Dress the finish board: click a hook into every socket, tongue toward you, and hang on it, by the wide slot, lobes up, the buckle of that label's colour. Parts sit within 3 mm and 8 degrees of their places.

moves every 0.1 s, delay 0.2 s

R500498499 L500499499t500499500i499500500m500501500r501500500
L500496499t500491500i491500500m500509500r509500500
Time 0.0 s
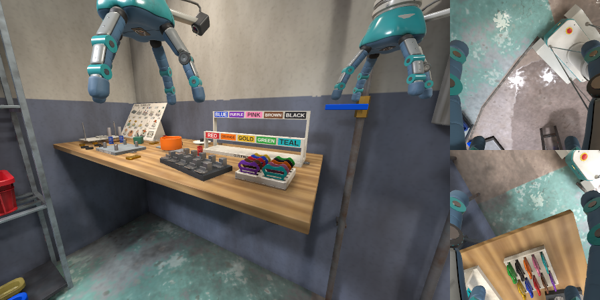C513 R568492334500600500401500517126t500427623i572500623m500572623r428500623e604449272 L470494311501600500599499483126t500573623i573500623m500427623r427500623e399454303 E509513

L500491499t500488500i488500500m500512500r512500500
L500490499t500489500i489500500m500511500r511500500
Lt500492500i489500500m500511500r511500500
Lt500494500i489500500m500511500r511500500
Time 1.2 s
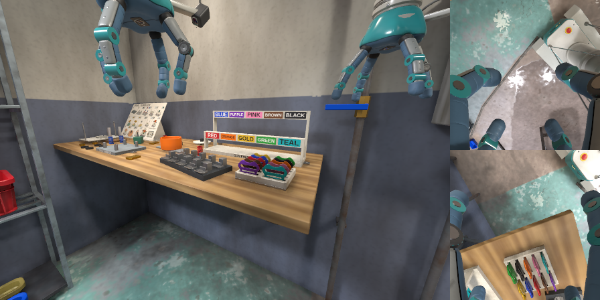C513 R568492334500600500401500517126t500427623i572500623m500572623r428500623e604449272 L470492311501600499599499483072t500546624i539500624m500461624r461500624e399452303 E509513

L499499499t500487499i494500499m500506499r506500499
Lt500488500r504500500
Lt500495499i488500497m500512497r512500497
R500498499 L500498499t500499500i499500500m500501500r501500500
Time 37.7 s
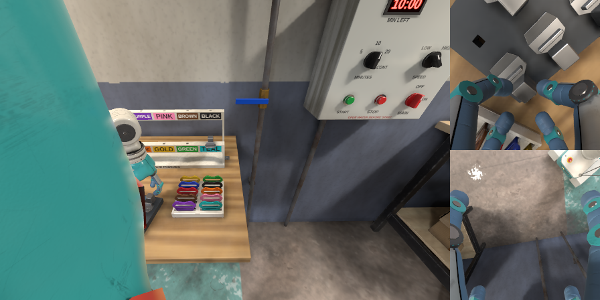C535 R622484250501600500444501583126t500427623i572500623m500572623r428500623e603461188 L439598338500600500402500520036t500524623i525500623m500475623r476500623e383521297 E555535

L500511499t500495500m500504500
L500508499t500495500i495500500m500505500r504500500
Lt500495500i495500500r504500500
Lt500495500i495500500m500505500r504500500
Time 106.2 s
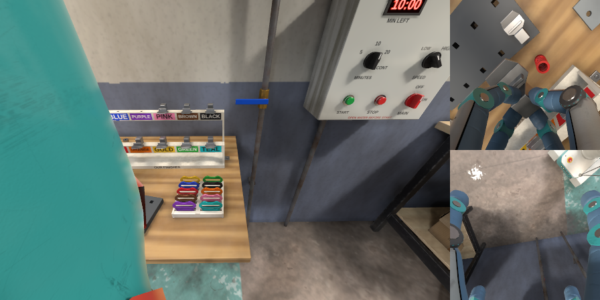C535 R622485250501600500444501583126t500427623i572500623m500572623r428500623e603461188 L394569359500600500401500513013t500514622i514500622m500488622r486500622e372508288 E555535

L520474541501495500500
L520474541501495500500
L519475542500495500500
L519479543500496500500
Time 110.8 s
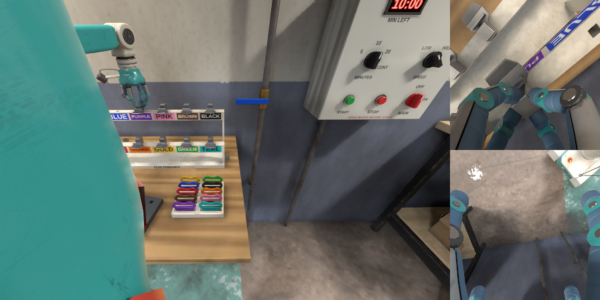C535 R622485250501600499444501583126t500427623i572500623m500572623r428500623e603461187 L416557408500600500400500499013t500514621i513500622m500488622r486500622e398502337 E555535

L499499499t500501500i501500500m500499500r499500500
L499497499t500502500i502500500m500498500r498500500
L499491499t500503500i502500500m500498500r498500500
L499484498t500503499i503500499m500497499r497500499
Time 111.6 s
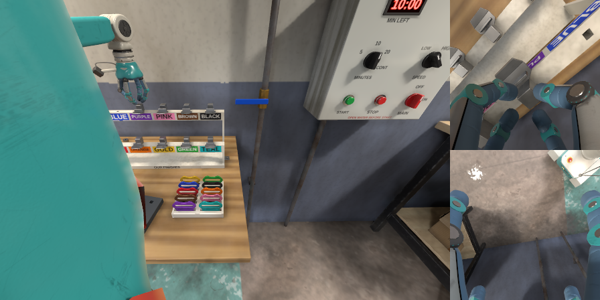C535 R622485250501600500444501583126t500427623i572500623m500572623r428500623e603461187 L416551405500600500400500499028t500521622i520500623m500480622r479500623e396501336 E555535

L486515458500504499500t500501500
L479524460500504499500i501500500r499500500
L476529463500504500500
L475530464499505500500
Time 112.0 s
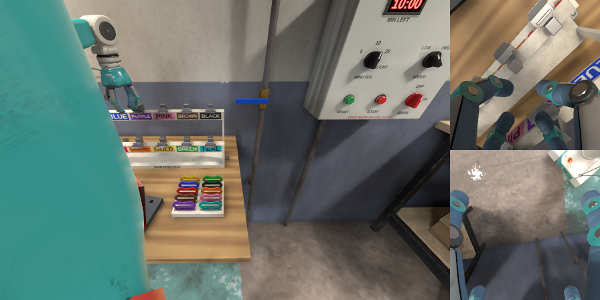C535 R622484250501600499444501583126t500427623i572500623m500572623r428500623e603461188 L412555388500600500400500504035t500524623i524500623m500476623r476500623e385505323 E555535

L476531464499505500500
L476531465500505500500
L475530465500505500500
L475531464500505500500
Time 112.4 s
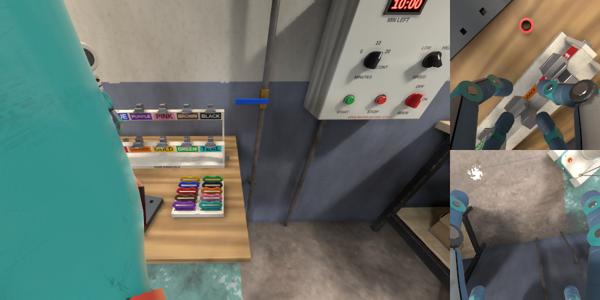C535 R622484250501600500444501583126t500427623i572500623m500572623r428500623e603461188 L401569373500600500401500511036t500524623i525500623m500475623r475500623e377509306 E555535

L476532465500505501500
L477533468500504501500
L481534473
L485534479500501500500
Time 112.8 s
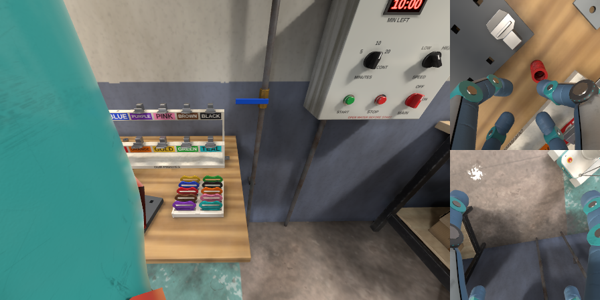C535 R622484250501600500444501583126t500427623i572500623m500572623r428500623e603461188 L392581359500600500402500517036t500524623i525500623m500475623r475500623e374511291 E555535

L491527487
L496518493e506510496
L498508497e505507498
hold
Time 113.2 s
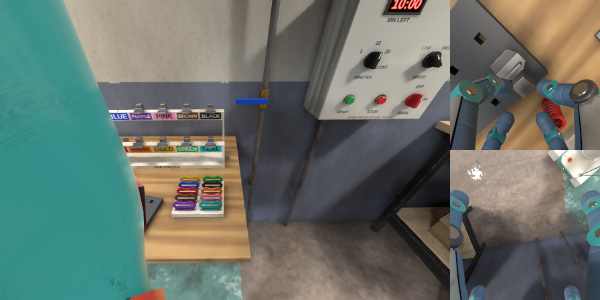C535 R622484250501600500444501583126t500427623i572500623m500572623r428500623e603461188 L385597350500600500402500520036t500524623i525500623m500475623r475500623e375514283 E555535

hold
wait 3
L500498501
hold
hold
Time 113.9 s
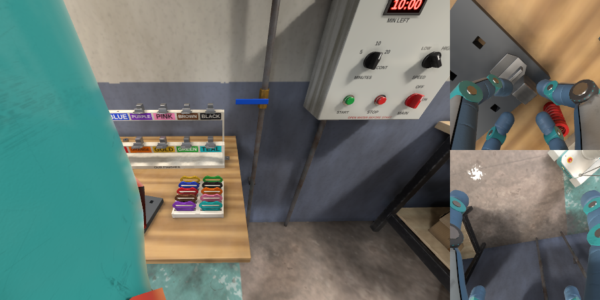C535 R622485250501600500444501583126t500427623i572500623m500572623r428500623e603461188 L385598349500600500402500519036t500524623i525500623m500475623r475500623e376516283 E555535

L500499500
hold
L500500500t500497500i496500500m500503500r504500500
L500506499t500496500i495500500m500504500r505500500
L500512498t500496500r505500500
L500512498t500496500i495500500m500504500r505500500
L500508499t500496500i495500500m500504500r505500500
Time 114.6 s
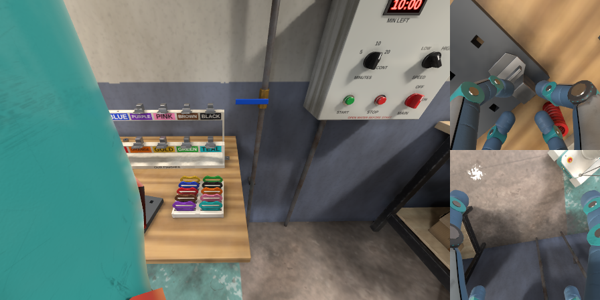C535 R622485250501600500444501583126t500427623i572500623m500572623r428500623e603461188 L385599350500600501402500519031t500522623i522500623m500477623r478500623e377517283 E555535

Lt500496500i495500500m500504500r505500500
L500500500t500496500i495500500m500504500r505500500
Lt500496500i495500500m500504500r505500500
Lt500501500i500500499m500504500r500500499
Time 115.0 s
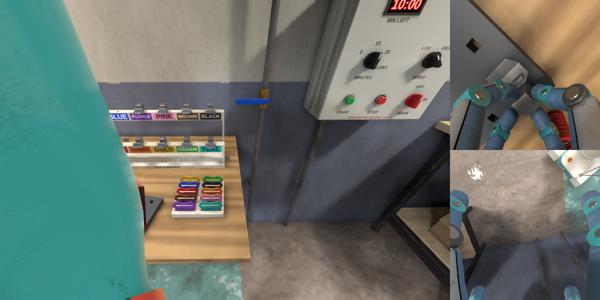C535 R622485250501600500444501583126t500427623i572500623m500572623r428500623e603461188 L385603349500600500402500519023t500518623i517500623m500481623r483500623e378519283 E555535

Li500500499m500505500r500500499
Lt500498499i496500498m500501499r504500498
Lt500484492i477500487m500520488r524500487
Lt500472481i462500469m500535470r539500469
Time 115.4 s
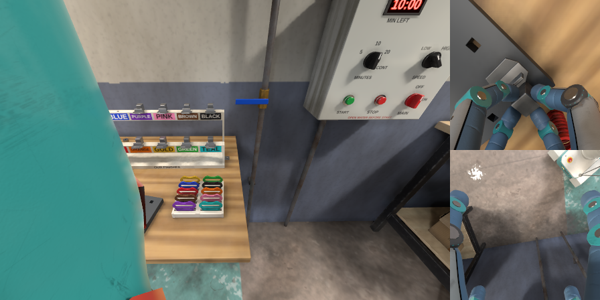C535 R622485250501600500444501583126t500427623i572500623m500572623r428500623e603461188 L385603349500600500402500519018t500517623i516500623m500486623r483500623e378519283 E555535

L500498500t500466472i456500454m500541456r544500454
L500491500i457500455
L499481500t500468473m500540458r543500455
L500468503
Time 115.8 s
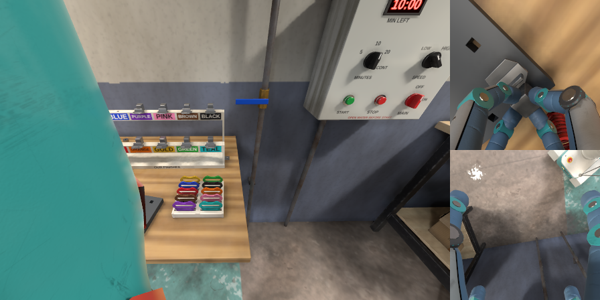C535 R622485250501600500444501583126t500427623i572500623m500572623r428500623e603461188 L385603349500600500402500519013t500514622i514500622m500487621r486500622e378519283 E555535

L501458507
L502454516500499500500
L504455525500498499500
L506458534499496499500e498490528
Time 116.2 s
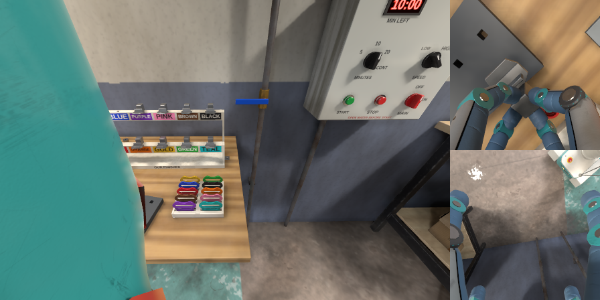C535 R622485250501600500444501583126t500427623i572500623m500572623r428500623e603461188 L385588352500600501402500519013t500514622i514500622m500487621r486500622e374513283 E555535

L507463539499495500500
L507465541500494500500
L507465542501493500500
L506465541500493500500
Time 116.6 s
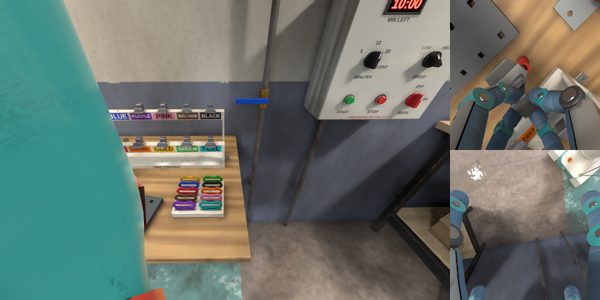C535 R622484250501600500444501583126t500427623i572500623m500572623r428500623e603461188 L388571367500600500401500513013t500514622i514500622m500487621r486500622e372507294 E555535

L506466541500494500500
L507469544500495500500m500540459
L506473545500495500500
L505482545
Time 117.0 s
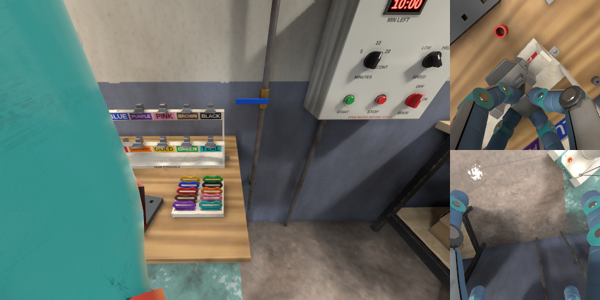C535 R622484250501600500444501583126t500427623i572500623m500572623r428500623e603461188 L391556385500600500400500504013t500514622i514500622m500487621r486500622e376501312 E555535

L504491542501498500500
L503497531
L501499519
L499500509
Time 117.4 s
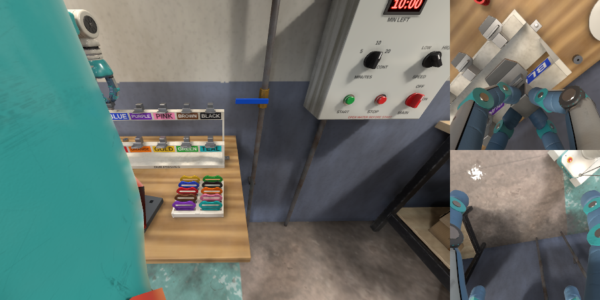C535 R622484250501600500444501583126t500427623i572500623m500572623r428500623e603461187 L394550404501600500400501499013t500514622i514500622m500487621r486500622e387496330 E555535

hold
hold
hold
hold
Li457499454m500540460r543499454
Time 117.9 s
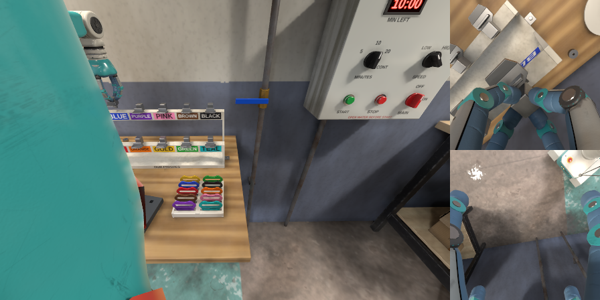C535 R622484250501600500444501583126t500427623i572500623m500572623r428500623e603461188 L394550408500600500400500499013t500514622i514500622m500487621r486500622e392495335 E555535

hold
L500500499i457499454r543499454
Li457499454r543499454
Li457499454r543499454
Li457499454r543499454
L499499500i457499454r543499454
L499503500i457499454r543499454
L499507500i457499455m500540461r543499454
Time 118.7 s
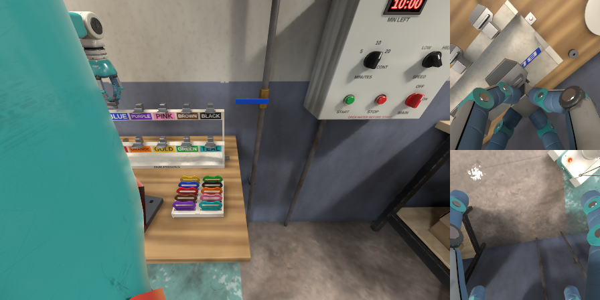C535 R622484250501600500444501583126t500427623i572500623m500572623r428500623e603461188 L394550408500600500400500499013t500514622i514500622m500487622r486500622e392495335 E555535

L499509499i457499454r543499454
L499509499i457499454r543499454
L499508499i457499454r543499454
L499507499i457499454r543499454
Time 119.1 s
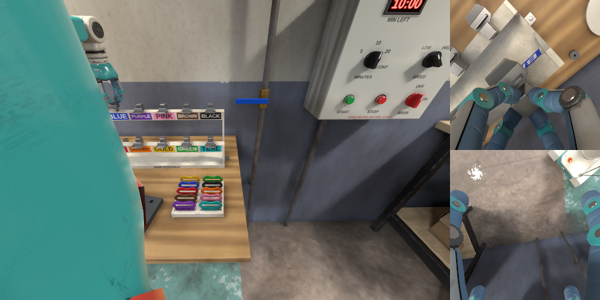C535 R622484250501600500444501583126t500427623i572500623m500572623r428500623e603461188 L394553408500600500400500499013t500514622i514500622m500487622r486500622e392497335 E555535

L499504499i457498454r543498454
L499501499i457498454r543498454
Li457498454r543498454
Li457498454r543498454
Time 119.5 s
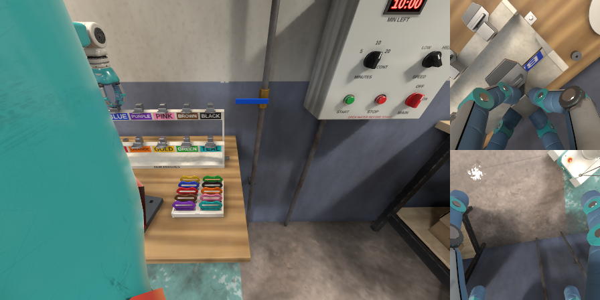C535 R622484250501600500444501583126t500427623i572500623m500572623r428500623e603461188 L394556408500600501400500499013t500514622i514500622m500487622r486500622e393498335 E555535

Li457498454r543498454
L499505499i457498455r543498454
L498509499i457498455r543498454
L498513499499500500500i457498455r543498454
L498516499i457498455r543498454
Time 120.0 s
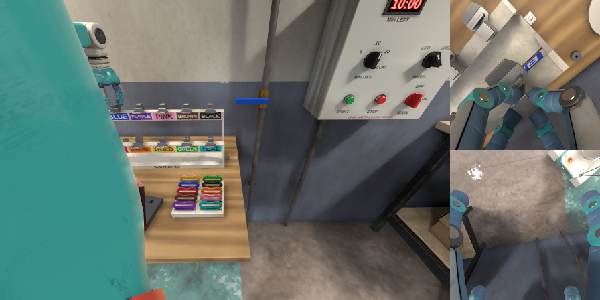C535 R622484250501600500444501583126t500427623i572500623m500572623r428500623e603461188 L394556408500600501400500499013t500514622i514500622m500487621r486500622e393498336 E555535

L498517499i457500456m500540458r543500455
L498515499
L498510499
L498504499
